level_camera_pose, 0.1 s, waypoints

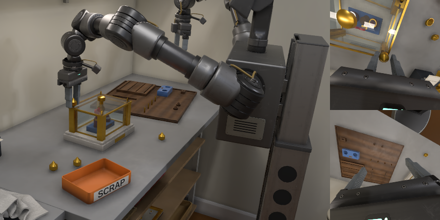R 92 340 1652, 0 100 0, 23 0 -97, 110. L -285 480 1290, -1 100 0, -38 0 -93, 33. Base. Camera 1423, 3 35 94, 100 -8 0
R523585663500600500523500403110 L429620573499600500462500407033 B500500500

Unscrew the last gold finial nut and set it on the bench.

R523585663500600500521499402110 L429620573500600500406500466033
